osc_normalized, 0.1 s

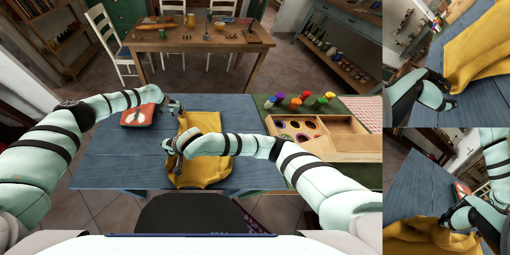R 333 89 902, 0 0 -100, 58 81 0, 0, tips 11 38 104, 18 36 103, 2 42 106. L 602 91 833, 0 0 -100, -44 90 0, 25, tips 11 -21 105, 19 -58 105, 3 -58 106. Base. Head 0 50. Camera 126 10 1393, 56 -1 -83, 0 -100 1

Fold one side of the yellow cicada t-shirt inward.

[0.000, 0.000, 0.000, 0.000, 0.000, 0.000, 1.00, 0.000, 0.000, 0.000, 0.000, 0.000, 0.000, 0.000, 0.000, 0.000, -0.006, -0.006, -0.023, 0.005, -0.003, -0.014, 0.38, 0.007, -0.003, -0.002, 0.000, 0.000, 0.000, 0.000, 0.000, 0.000, 0.000, 0.000, 0.000, 0.000, 0.000]
